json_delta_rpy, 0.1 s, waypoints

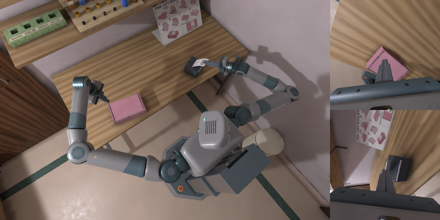R 492 -428 149, 86 31 -41, -38 -14 -91, 0. L 649 287 162, -5 -20 -98, 59 -79 14, 0. Base. Camera 41 302 1205, 30 -24 -92, -61 -79 1

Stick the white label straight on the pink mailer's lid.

{"right": {"position": {"x": -1.7, "y": -0.4, "z": 14.9}, "rotation": {"roll": -0.1, "pitch": -0.2, "yaw": -0.1}}, "left": {"position": {"x": 0.1, "y": -0.6, "z": -0.3}, "rotation": {"roll": 0.0, "pitch": 0.3, "yaw": 0.6}}, "base": {"forward": -0.1, "left": 0.0, "turn_left": 0.0}}
